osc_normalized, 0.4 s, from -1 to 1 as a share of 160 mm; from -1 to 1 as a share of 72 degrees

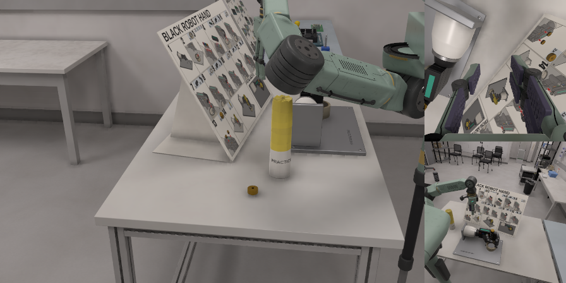R 564 -130 224, 0 0 -100, 89 45 0, 44. Base. Camera 512 1155 609, 15 -89 -43, -99 -16 -2

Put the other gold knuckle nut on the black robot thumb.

[0.317, 0.623, -0.018, 0.005, -0.002, 0.266, 0.26, 0.000, 0.000, 0.000]
